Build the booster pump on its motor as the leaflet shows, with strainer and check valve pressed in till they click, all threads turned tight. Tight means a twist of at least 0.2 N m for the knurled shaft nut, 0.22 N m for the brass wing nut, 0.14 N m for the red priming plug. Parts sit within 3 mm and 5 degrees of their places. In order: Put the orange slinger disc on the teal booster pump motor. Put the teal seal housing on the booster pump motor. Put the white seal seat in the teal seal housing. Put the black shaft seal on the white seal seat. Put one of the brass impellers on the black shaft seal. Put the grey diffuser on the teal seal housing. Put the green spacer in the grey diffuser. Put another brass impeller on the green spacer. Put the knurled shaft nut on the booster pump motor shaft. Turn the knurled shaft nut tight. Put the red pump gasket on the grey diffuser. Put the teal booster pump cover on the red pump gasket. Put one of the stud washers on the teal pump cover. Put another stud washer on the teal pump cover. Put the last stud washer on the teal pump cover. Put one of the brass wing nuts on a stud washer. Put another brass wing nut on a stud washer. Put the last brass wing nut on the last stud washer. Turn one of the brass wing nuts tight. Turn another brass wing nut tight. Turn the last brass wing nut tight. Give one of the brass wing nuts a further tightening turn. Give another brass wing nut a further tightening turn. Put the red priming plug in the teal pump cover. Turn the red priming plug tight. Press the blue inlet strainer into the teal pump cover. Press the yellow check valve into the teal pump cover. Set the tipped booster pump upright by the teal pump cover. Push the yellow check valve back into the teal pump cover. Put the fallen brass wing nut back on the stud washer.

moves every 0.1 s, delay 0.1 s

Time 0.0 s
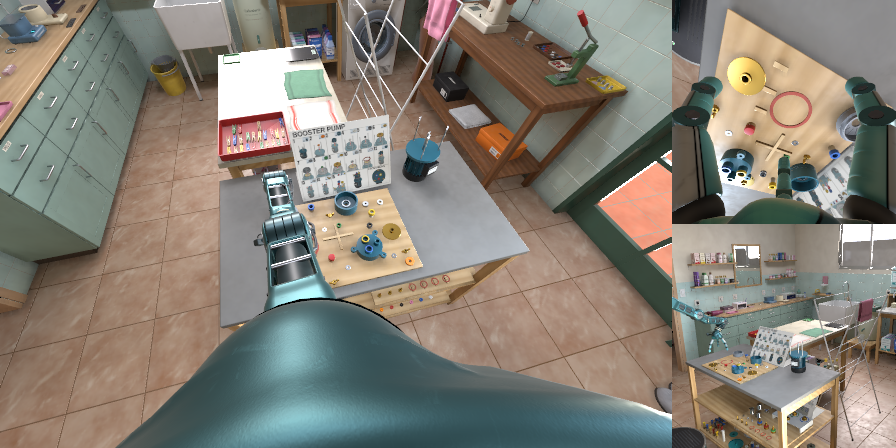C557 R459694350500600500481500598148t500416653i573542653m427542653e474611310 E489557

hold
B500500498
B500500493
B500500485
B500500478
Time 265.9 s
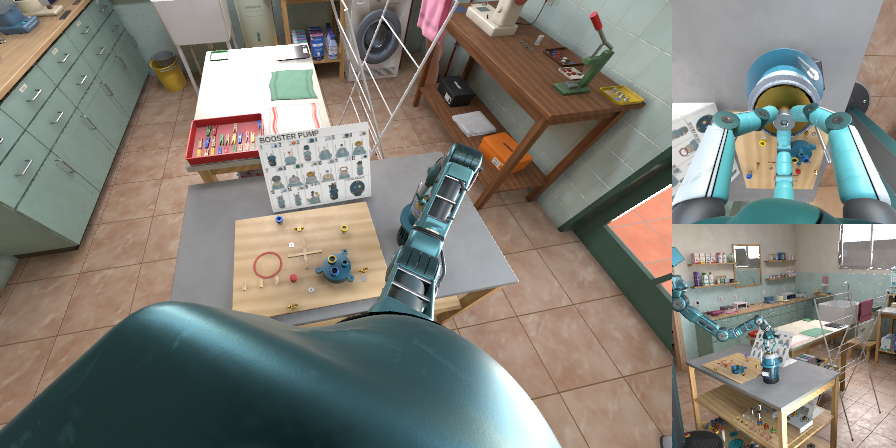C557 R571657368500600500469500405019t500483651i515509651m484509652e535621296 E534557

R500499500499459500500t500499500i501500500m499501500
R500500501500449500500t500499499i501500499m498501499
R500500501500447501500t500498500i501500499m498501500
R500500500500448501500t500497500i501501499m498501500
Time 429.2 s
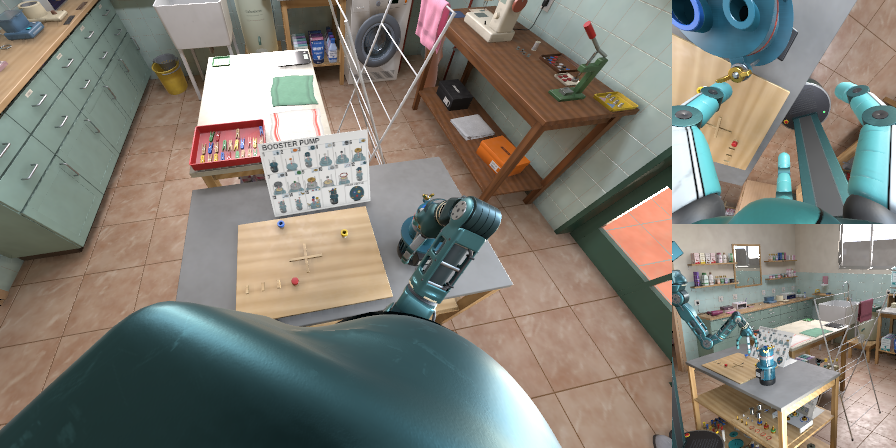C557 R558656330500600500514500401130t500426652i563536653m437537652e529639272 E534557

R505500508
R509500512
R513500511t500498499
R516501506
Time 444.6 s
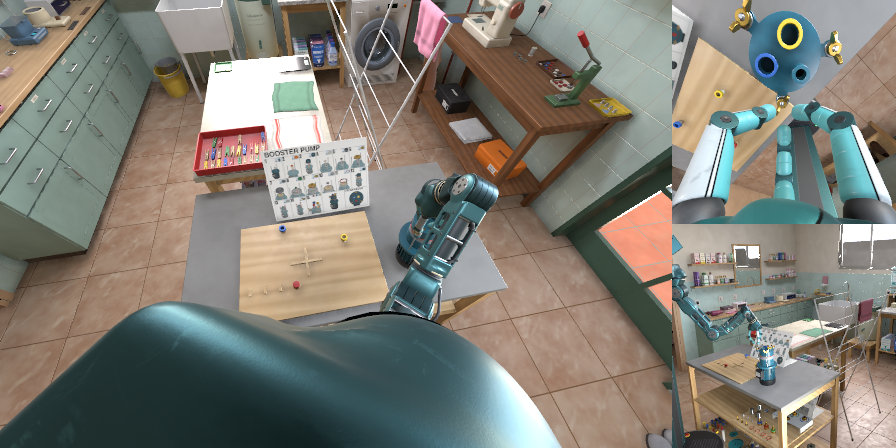C557 R561656347502600503535503406022t500480652i517510652m484509653e534632282 E534557

R498502502498481501500
R498503502500482500500
R497504502500482500500
R497504502500481500500
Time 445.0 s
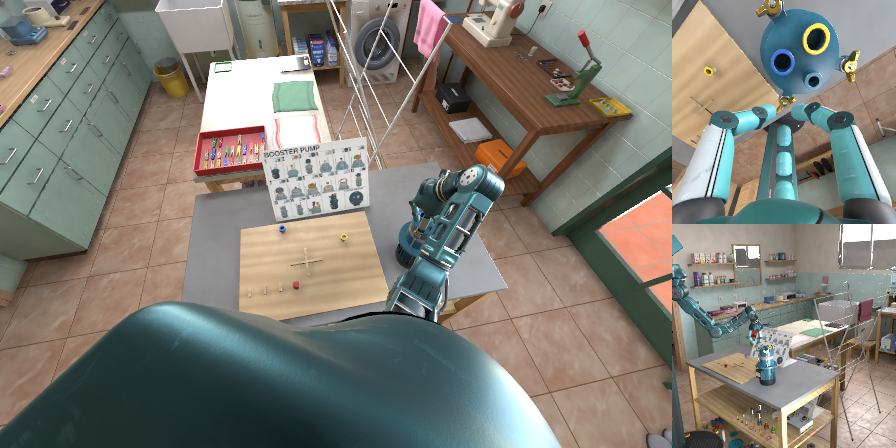C557 R560657348500600500559500419023t500480652i517510652m483510653e536629285 E534557

R497506502500481500500
R498507502500483501500
R498506502500487501500
R499504501500491500500
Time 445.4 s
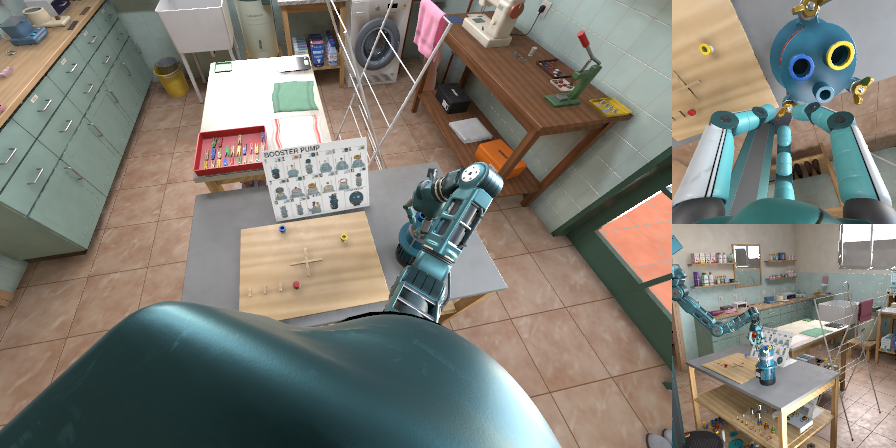C557 R558659349500600500579500438023t500480652i517510652m483510653e538627288 E534557

R499502500500495500500
R500501500500498500500
hold
hold
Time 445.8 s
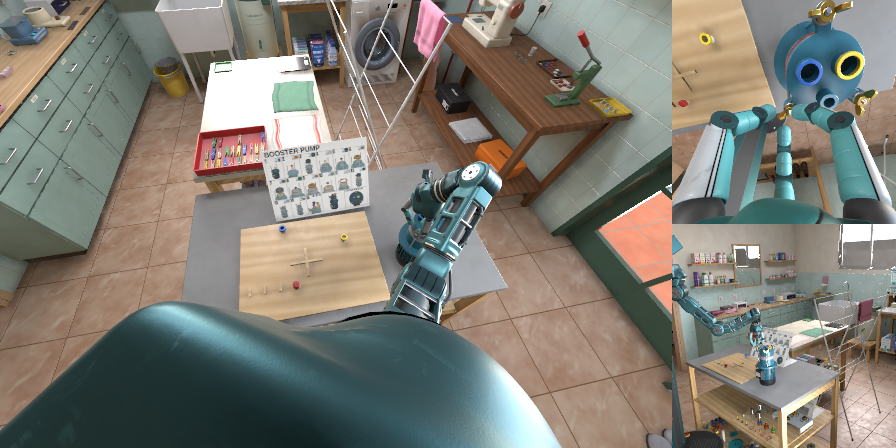C557 R558660349500600500584500446023t500480652i517510652m483510653e538626289 E534557

R500504500
R500509500
R500511500
R500510500
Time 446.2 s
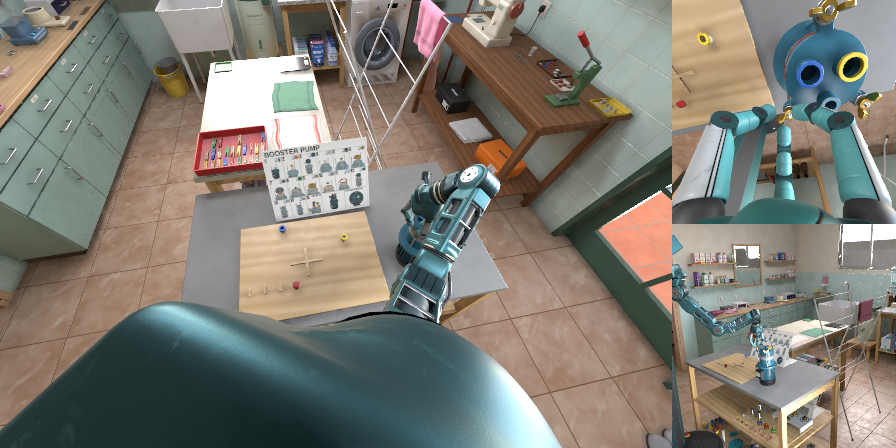C557 R558663349500600500584500445023t500480652i517510652m483510653e538626288 E534557

hold
R500502500
hold
hold
R500500501500508500500
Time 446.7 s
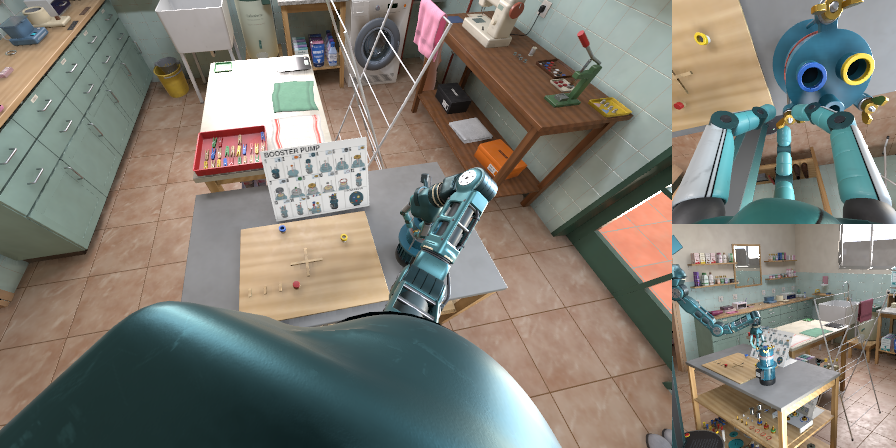C557 R558665350500600500584500445023t500480652i517510652m483510653e538627288 E534557

R501500501500516500500
R501500501500519500500
R501500501500519500500
R501500501500519500500i500500501
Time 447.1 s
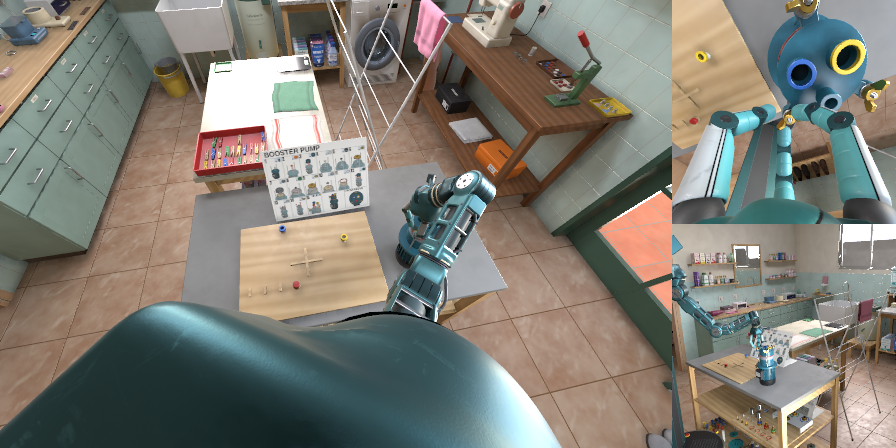C557 R559665350500600500570500429024t500480652i517510652m482510653e536629286 E534557

R501500501500519500500i501500501m503498499
R501500500500519500500i502501502m505497498
R500500499500518500500i503502502m509495496
R499501499500512500500i505503502m513492494
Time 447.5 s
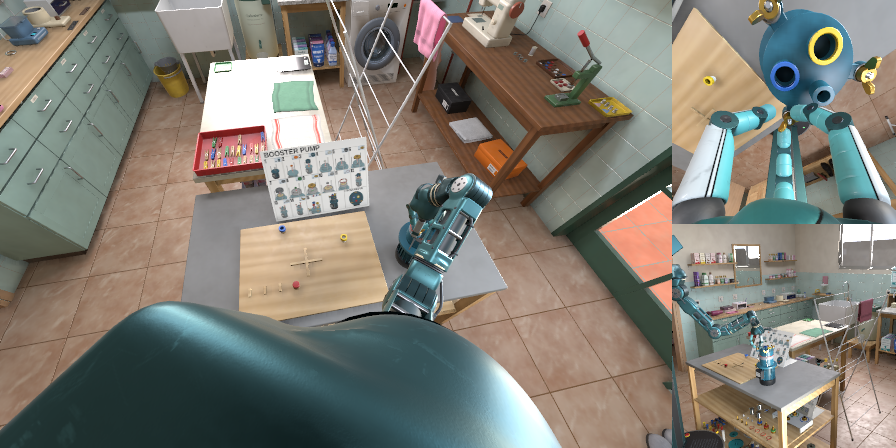C557 R559665350500600500549500413025t500480653i515509652m479512654e534631284 E534557

Ri506504501m516491492
R498500499500502500500
hold
hold
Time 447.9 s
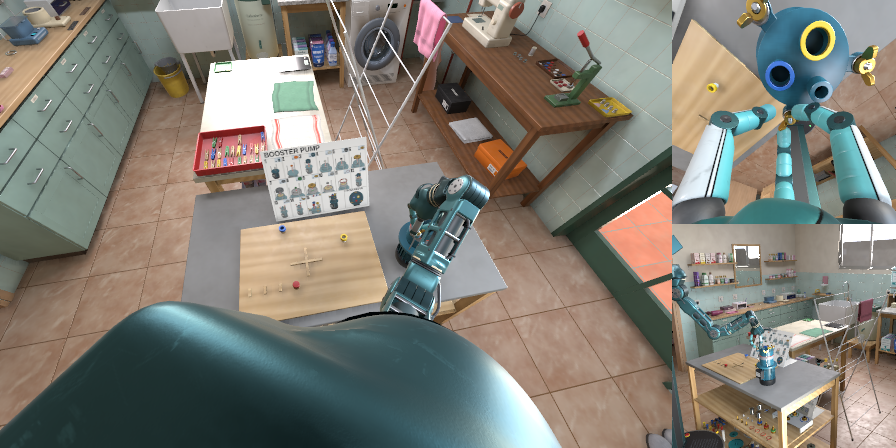C557 R559665351500600500543500410025t500480653i517510652m481511653e533632283 E534557

R500500500500509500500
R501500500500517500500
R501500500500520500500
R501500500500519500500
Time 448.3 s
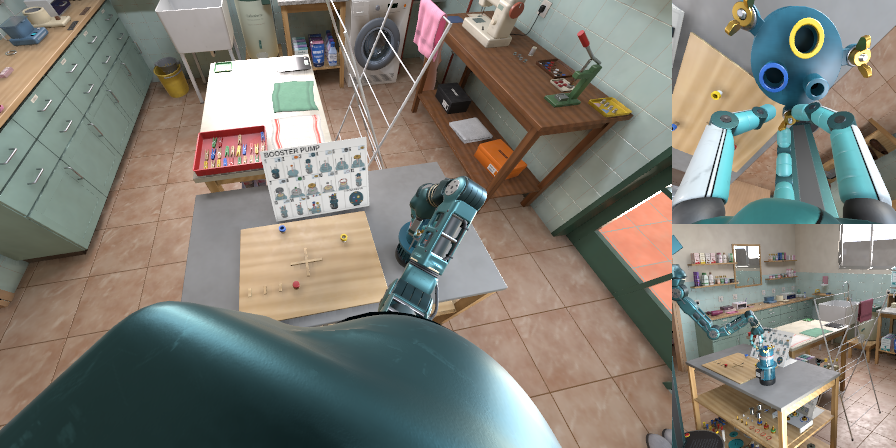C557 R560665351500600500529500404025t500480653i517510652m481511653e532633282 E534557

R500500500500513500500
hold
hold
R499500500500506500500
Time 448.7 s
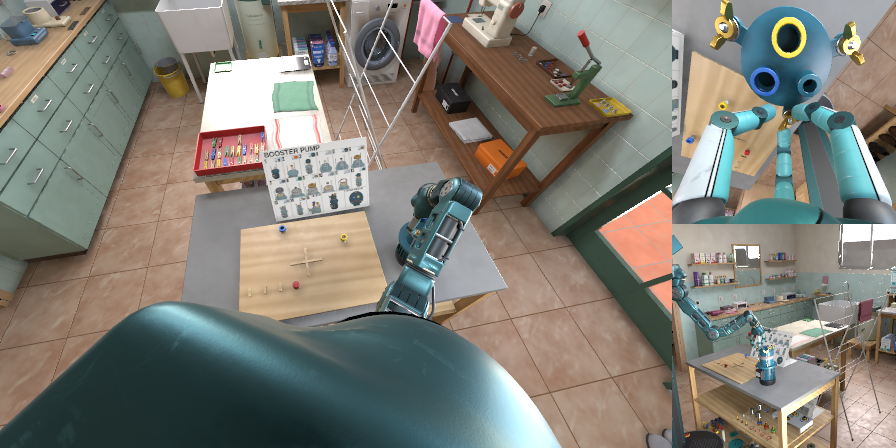C557 R560665351500600500516500401025t500480653i517510652m481511653e531634282 E534557

R500500500500510500500
R500500500500512500500
R500500500500512500500i500500501m503498500
R500500500500509500500m505497499
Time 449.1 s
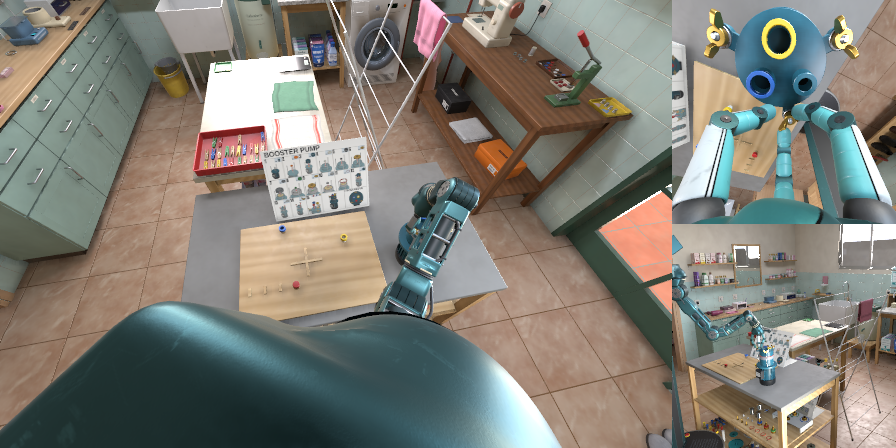C557 R560665351500600500505500400025t500480653i517510652m480511653e530634281 E534557

Rm508495498
Ri503501502m513493496
Ri504503502m516491494
Ri506503502m518489492
R498501500500505500500
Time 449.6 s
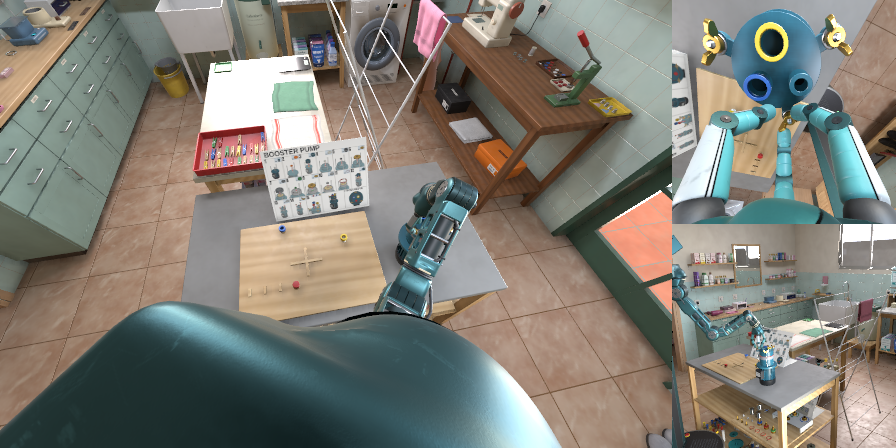C557 R561665351500600500500500400025t500480653i516509653m479512654e530634281 E534557

R499501500500510500500
R499501500500513500500
R499501500500512500500
R499501500500508500500
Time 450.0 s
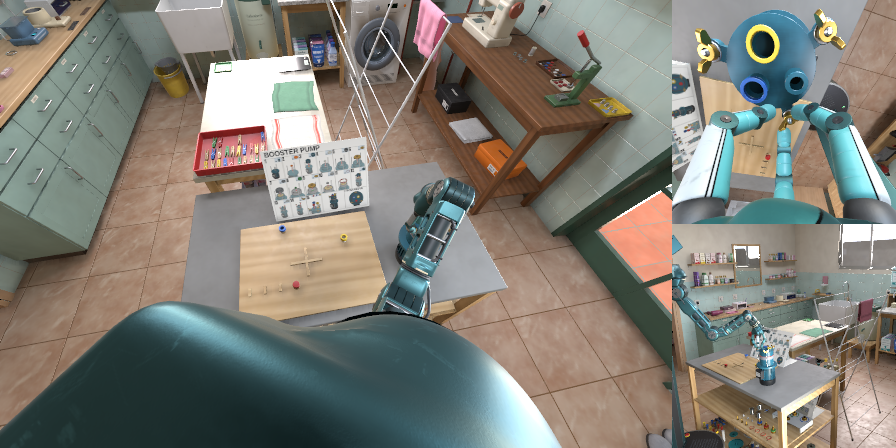C557 R561665351500600500489500401025t500480653i516509653m480512654e529635281 E534557

hold
hold
R498501500500500500500
R498501500500497500500
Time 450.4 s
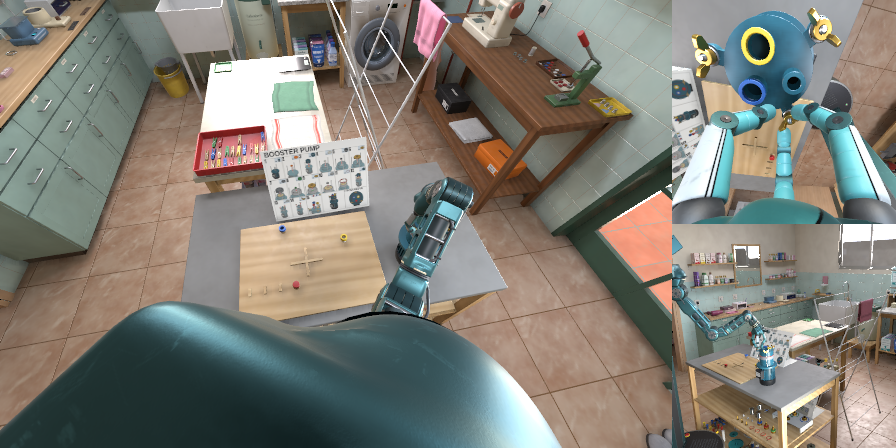C557 R561665351500600500486500401025t500480653i516509653m480512654e528635281 E534557

R498501500500495500500
R498501500500495500500
R499500500500494500500
R500498500500494500500
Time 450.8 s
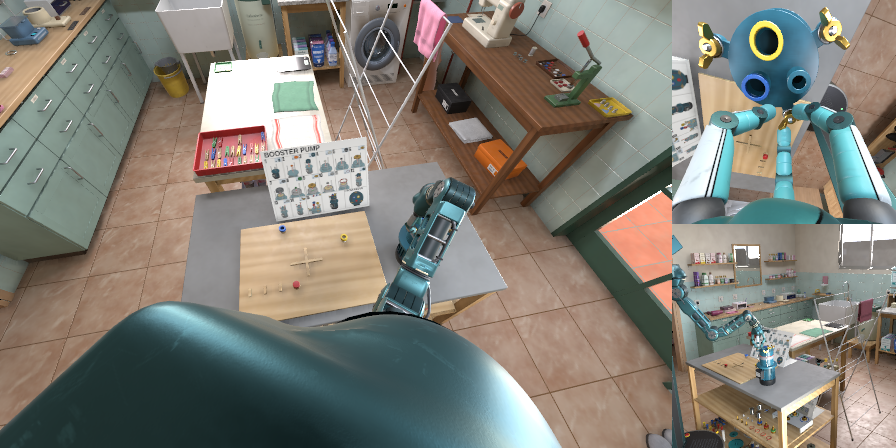C557 R560665351500600500495500400024t500480653i518510653m482510654e529635281 E534557

R504487500500495500500
R510476501500495500500i499499499m500500499
R522470501501491500500i497498497m499500498
R531476500500486500500i497498498
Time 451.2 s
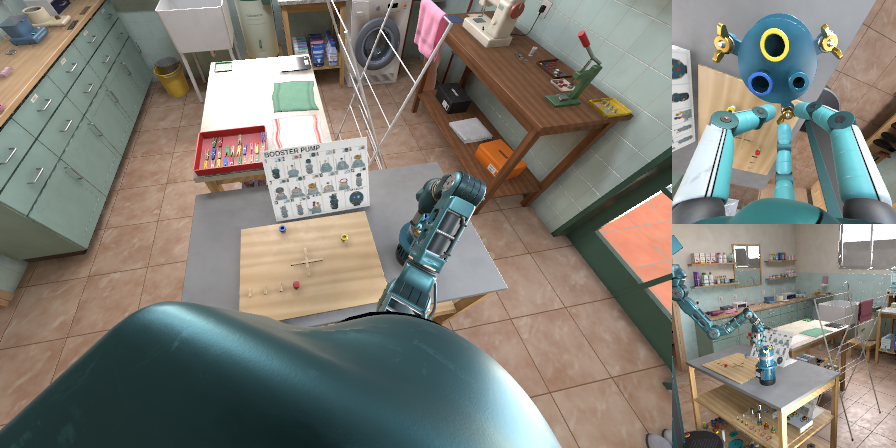C557 R563659351500600500505500400021t500480653i519511653m487507651e532633283 E534557

R536486500500483500500m497502501
R537495501500482500500i500500501
R536506501500483500500
R532513500500484500500
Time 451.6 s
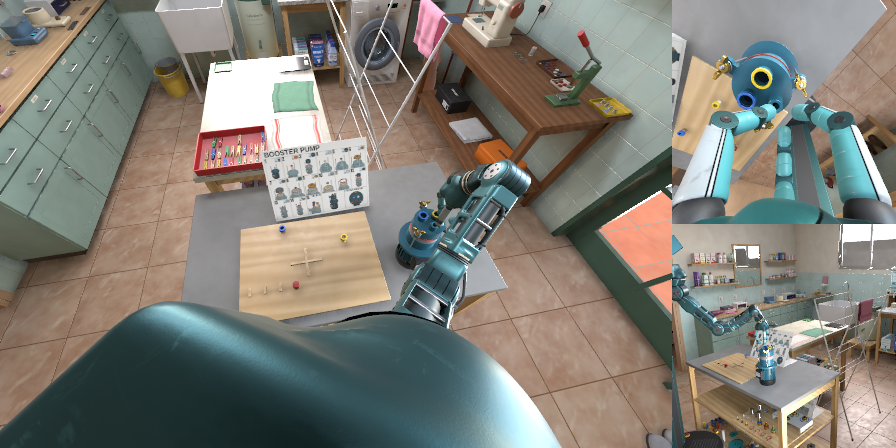C557 R578654351500600500530500405023t500480653i517510652m483510652e543624287 E534557

R525516500500487500500
R518514500501491500500
R509509500
R502503500500499499500
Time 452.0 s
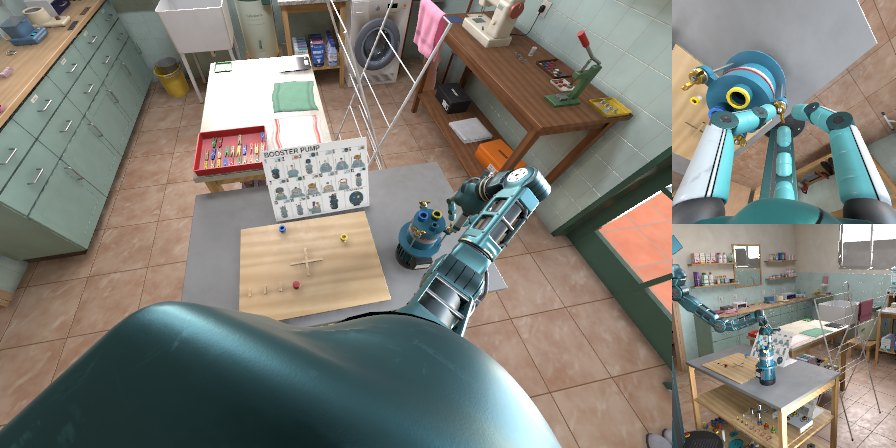C557 R588660351499600500545500411023t500480653i517510653m483510652e551617289 E534557

hold
hold
R500500500
hold
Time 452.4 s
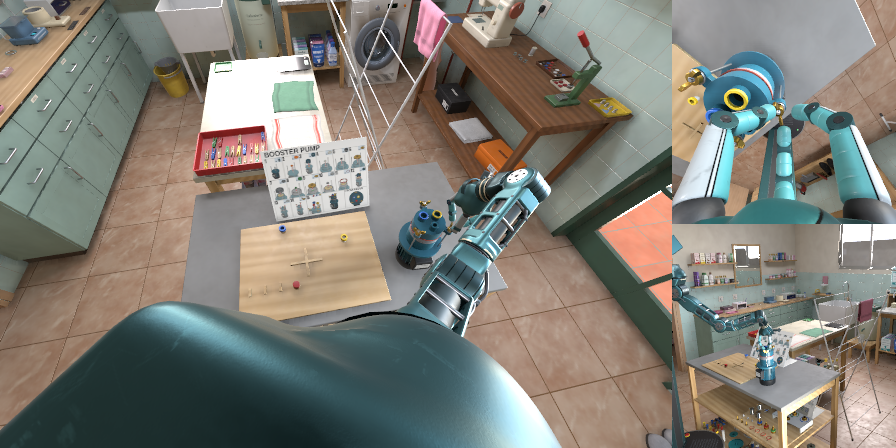C557 R588660351500600500546500411023t500480653i517510653m483510652e551617289 E534557

R501496500500498500500
R500488500500495500500
R500483501500492500500
R499484501500487500500
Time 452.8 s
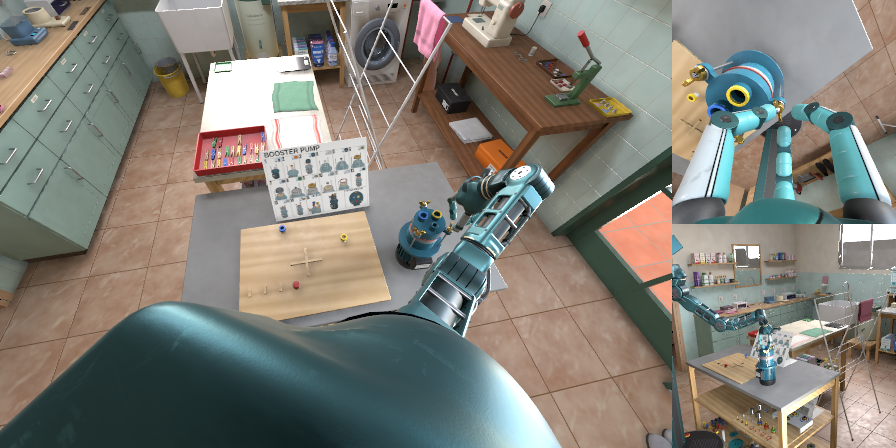C557 R588657351500600500550500413023t500480653i517510653m483510652e552616289 E534557

R499489501500484501500
R500495502500483501500
R500502502500483500500
R500511501500483500500
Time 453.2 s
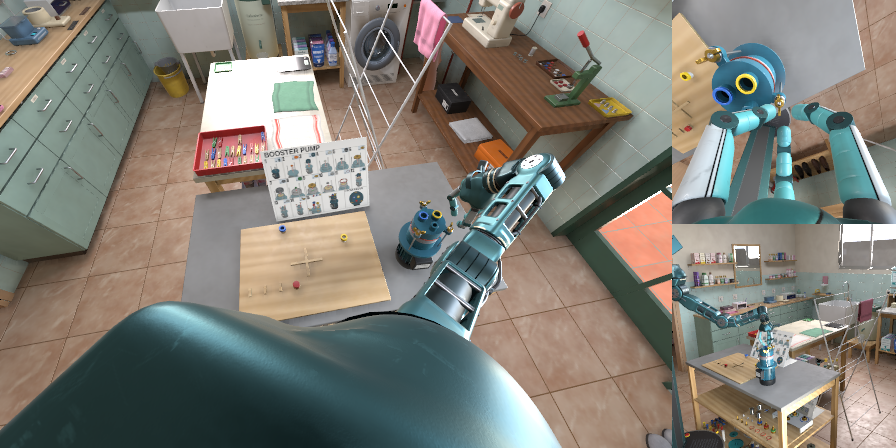C557 R588654352500600500568500427023t500480653i517510653m483510652e555610292 E534557

R500515501500485500500
R499516500500489500500
R499512501500493500500
hold
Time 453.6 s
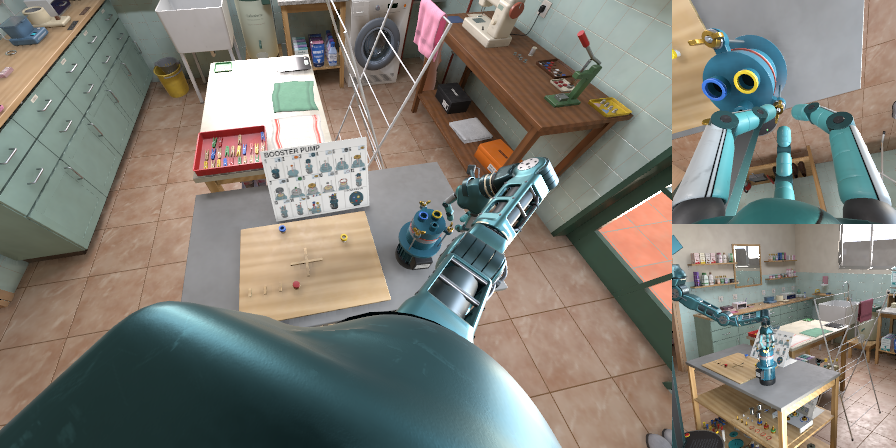C557 R587660352500600500581500442023t500480653i517510653m483510652e556606294 E534557

hold
hold
R500504499500501500500
R501508500500502500500
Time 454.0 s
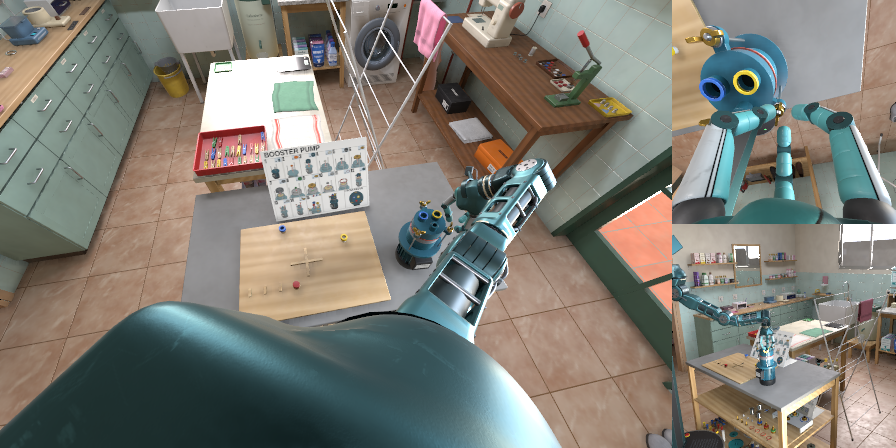C557 R587661352500600500582500443023t500480653i517510653m483510652e557605294 E534557

R501511500
R500510500
R500507500
hold
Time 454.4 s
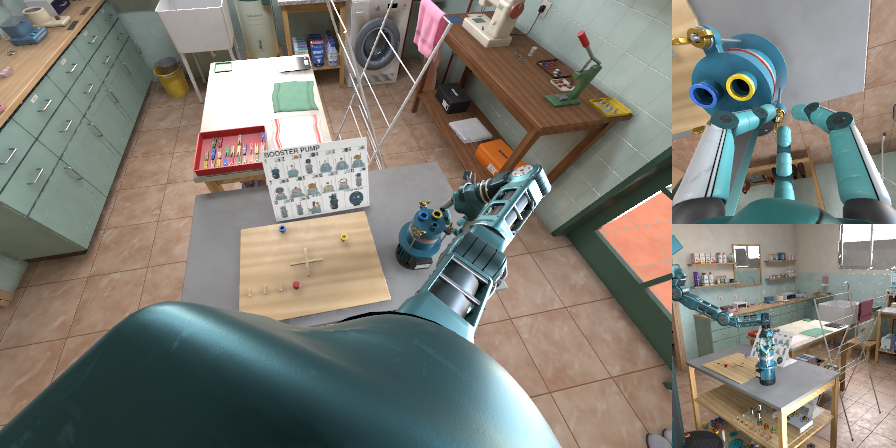C557 R588665352500600500581500441023t500480653i517510653m483510652e556606294 E534557

hold
hold
R500499499500508500500
R500500498500516500500
R500501498500520500500
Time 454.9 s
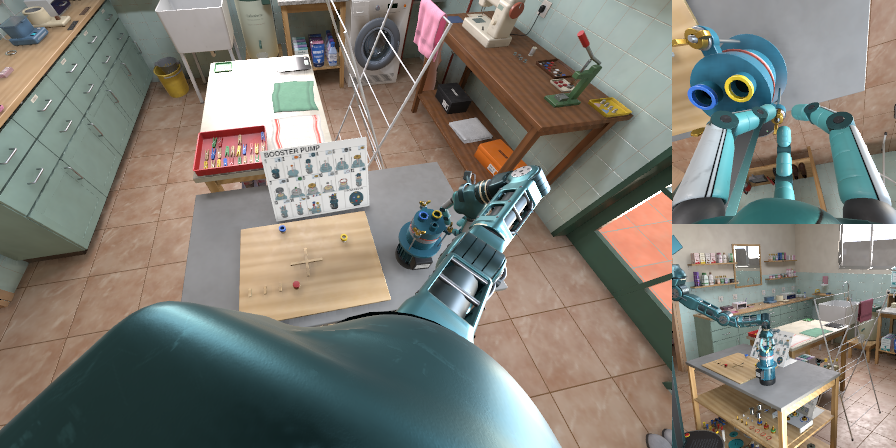C557 R588665352500600500579500438023t500480653i517510653m483510652e556607293 E534557

R500500498500520500500
R500500498500519500500t500501500
R500500499500519500500t500503499
R500500499500519500500t500505499m500500501
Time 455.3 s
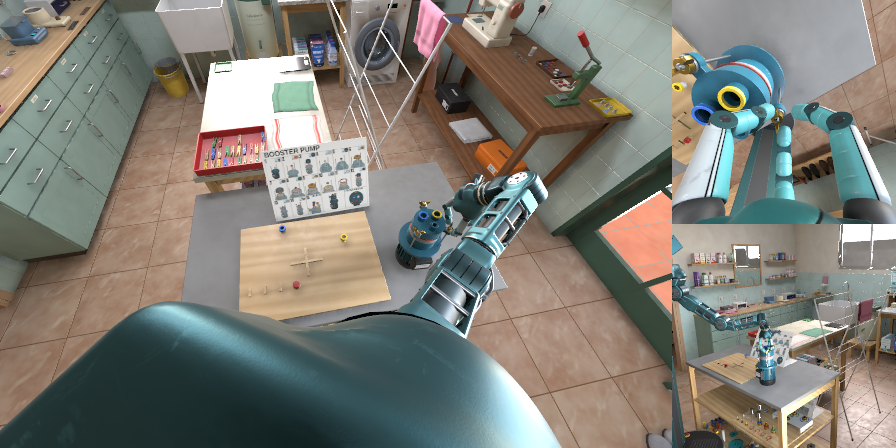C557 R588665351500600500558500418024t500478653i517510653m483510652e553615290 E534557

R499500499500520500500t500506498
R499500499500520500500t500507498
R499500499500519500500t500507497
R499501499500519499500
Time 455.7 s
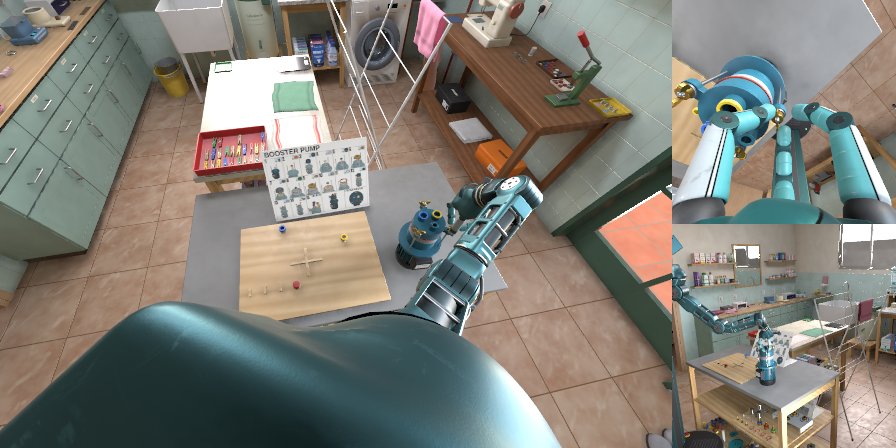C557 R588665351499600500532500405023t500480653i517510653m483510653e549620287 E534557

R499500499500520499500
R499500499500520500500
R499501499500520500500
R499500499500520500500
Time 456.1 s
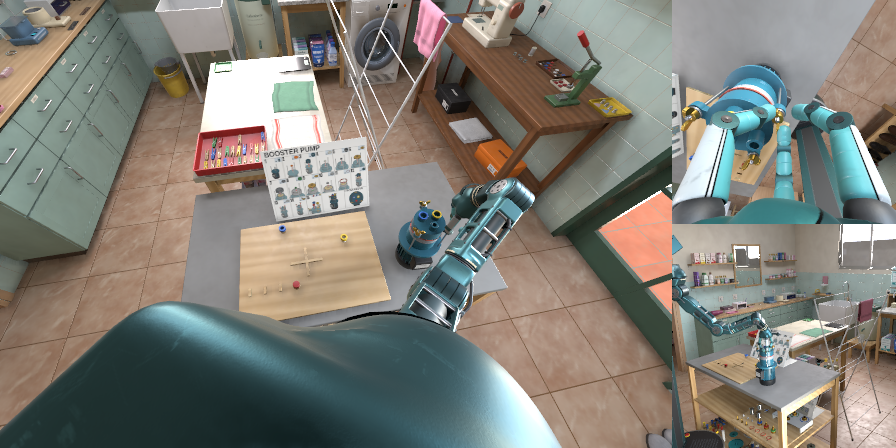C557 R588665350500600500508500400023t500480653i517510653m483510653e546624285 E534557

R499500499500520500500
R499500499500520500500t500501499m500500499
R499500500500520499500m500500498
R498500500500520499500t500503498m499501498
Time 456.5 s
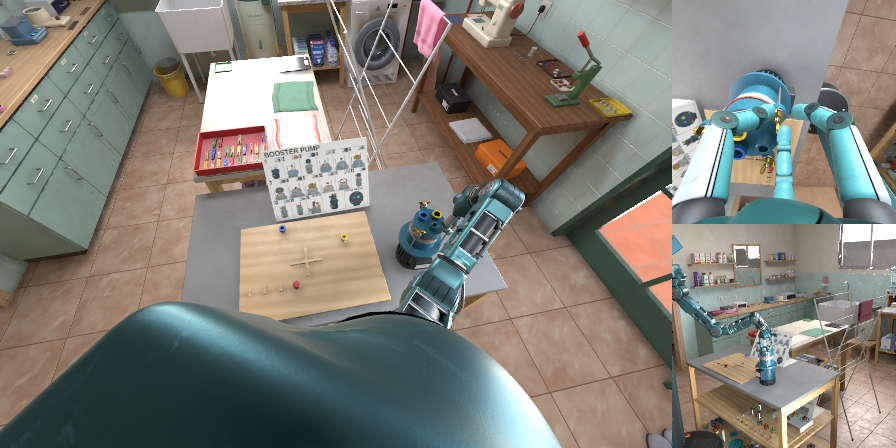C557 R587665349499600500476500403023t500479653i517510653m483510653e542627284 E534557

R499500501500519500500t500506497m498501498
R500500502500512500500t500510497m497502500
Rt500512497m496502502
hold
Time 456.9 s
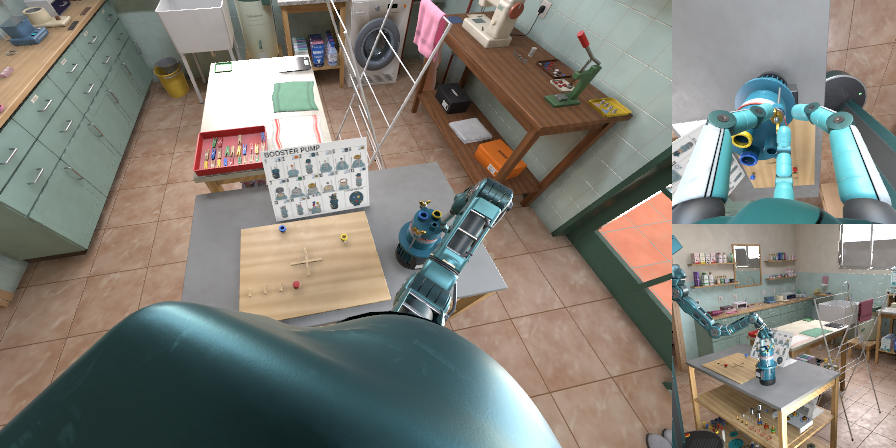C557 R587665349500600501454500411024t500478652i517510653m483510651e540628284 E534557

hold
R500500501499498500500
R500500501499495500500
R500500501500494500500
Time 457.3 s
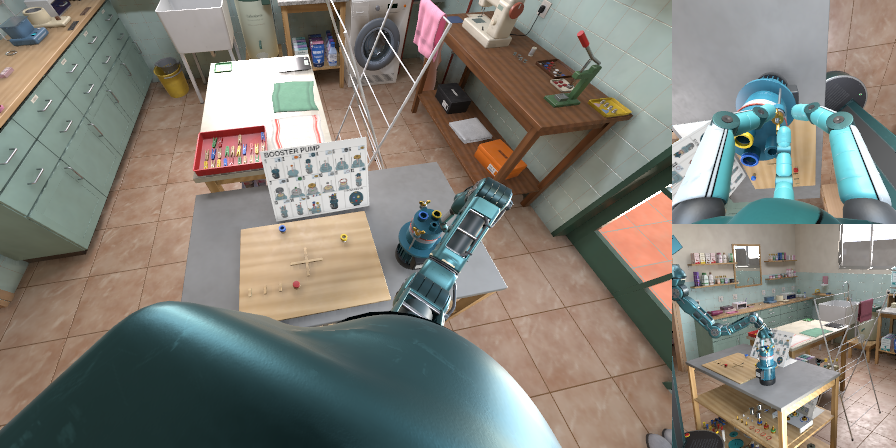C557 R587665349500600500455501411023t500480653i517510653m482510652e540628284 E534557

R500500501500494501500
R500499500500494501500
R499496500500494500500t500498500m502499501
R499488500500493500500t500496499m503498500
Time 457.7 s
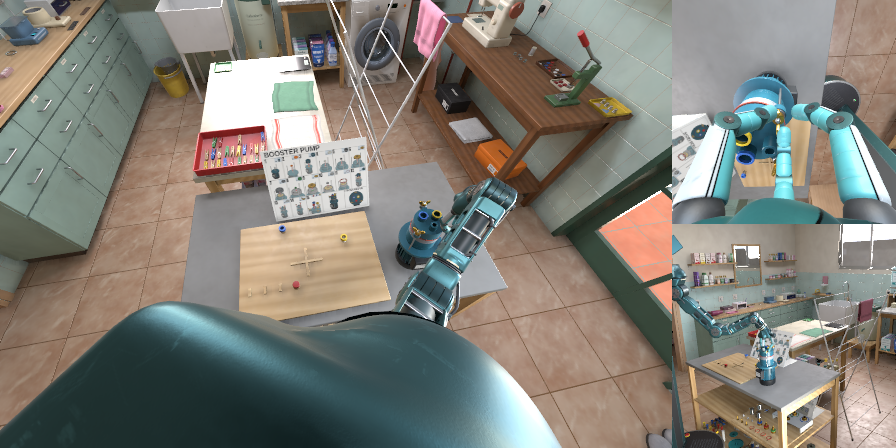C557 R587665349500600500464500407023t500482653i517510653m481511652e541627284 E534557

R499479501500492500500t500494499m504497500
R499479501500488500500t500497500m505497499
R498484501500484500500t500500501m501500500
R498489501500482500500t500503501m498501500
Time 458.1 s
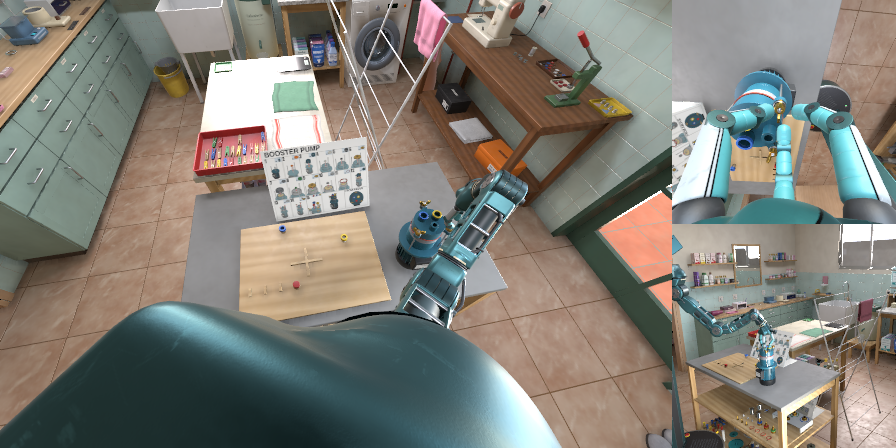C557 R587658350500600500477500403023t500477652i517510653m485509653e543625286 E534557

R499491502500482500500
R499493502500482500500
R498495502500482500500
R498497502500482501500
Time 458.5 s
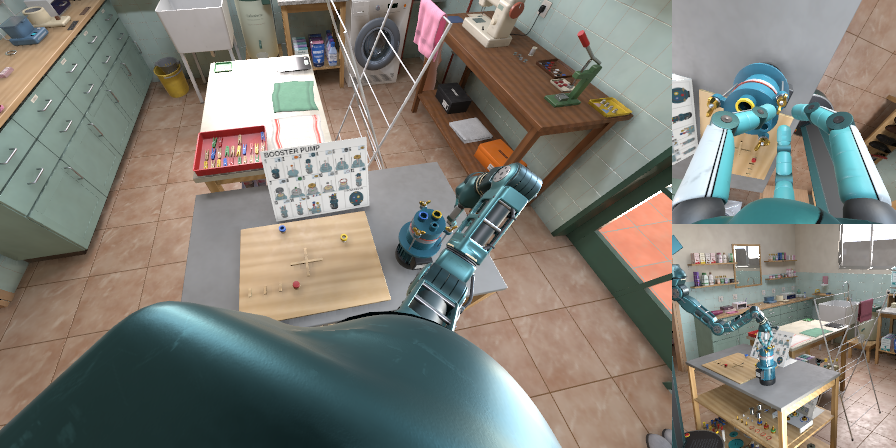C557 R586654350501600500504500400022t500480653i517510653m484509653e546622287 E534557

R498498502500482501500
R498500501500482500500
R499501501500482500500
R499502502500482500500
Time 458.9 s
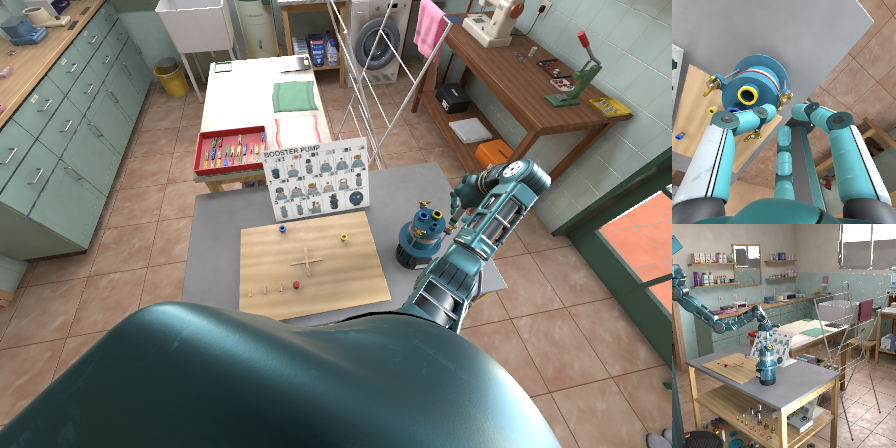C557 R585653351500600500530500405022t500480653i517510653m483510653e549619288 E534557

R498503502500482500500
R497506502500482500500
R498508502500482500500
R499510502500482500500
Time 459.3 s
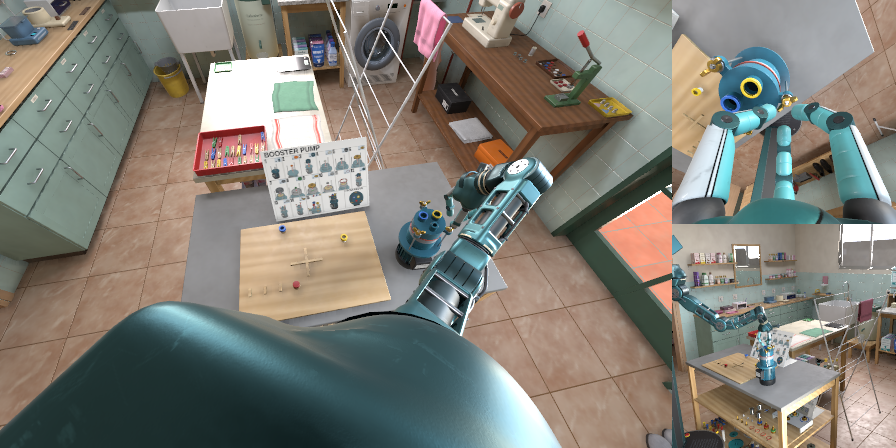C557 R584655352500600500555500416023t500480653i517510653m483510653e551616290 E534557

R498512501500484501500
R499510501500487500500
R499507501500491500500
R499503501500495500500
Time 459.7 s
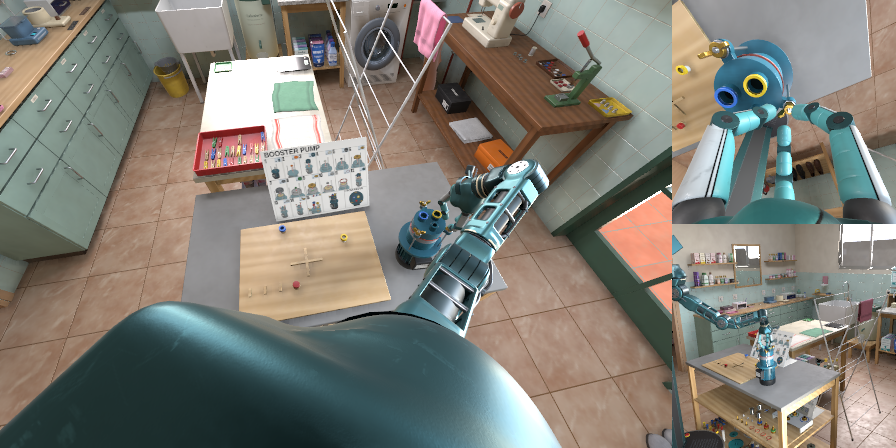C557 R584660353500600500573500431023t500480653i517510653m483510653e552612292 E534557

hold
hold
R500505499
R500510499
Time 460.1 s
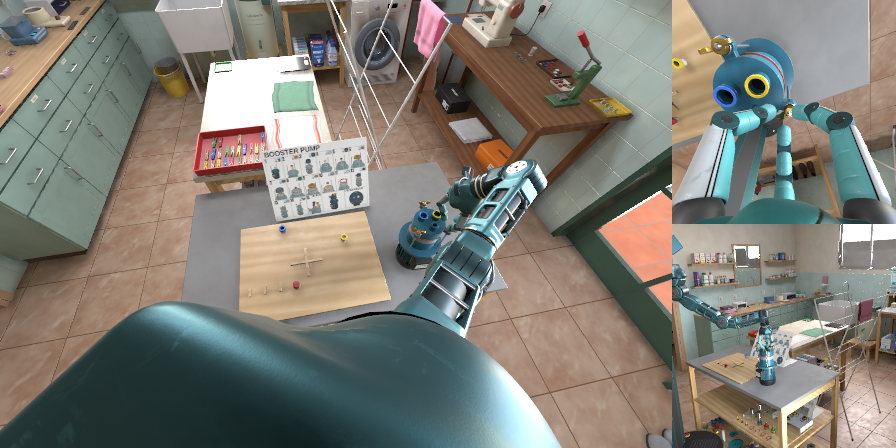C557 R583660353500600500576500435023t500480653i517510653m483510653e553611293 E534557

R500511499
R501509500
R500506500
R500502500
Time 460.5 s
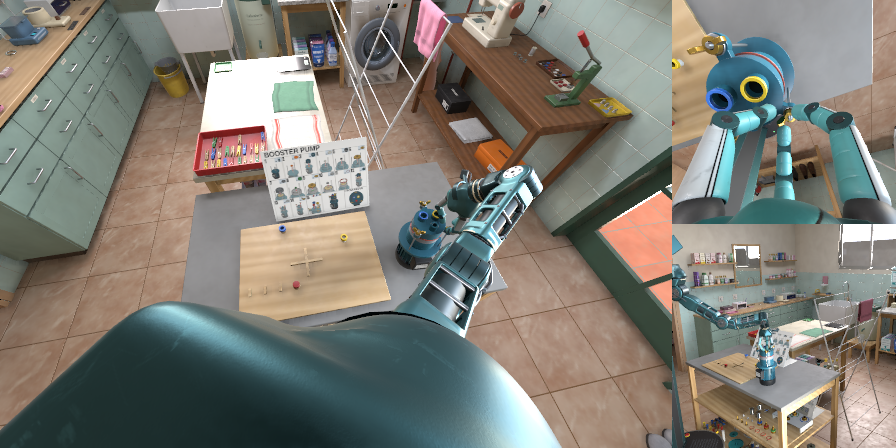C557 R583664353500600500576500435023t500480653i517510653m483510653e553612292 E534557

hold
hold
R501499501500508500500
R501500501500516500500
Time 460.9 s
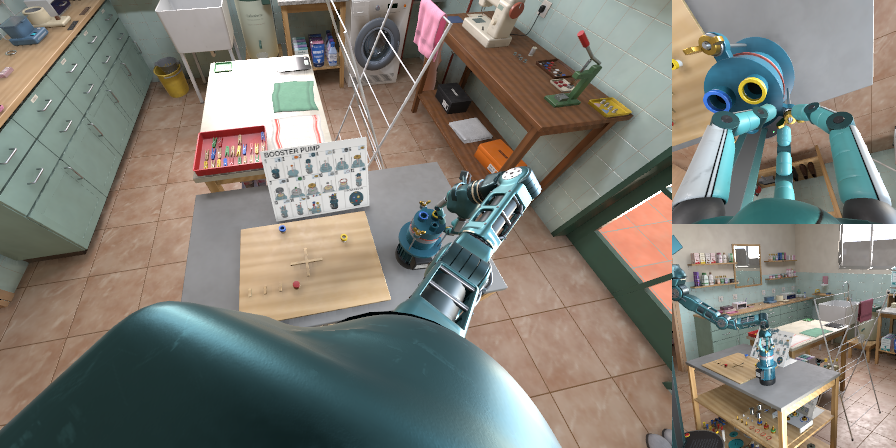C557 R584665353500600500575500434023t500480653i517510653m483510653e552612292 E534557

R501500501500520500500
R501500501500520500500
R501500501500520500500m500500499
R501500500500520500500i501501500m502499498
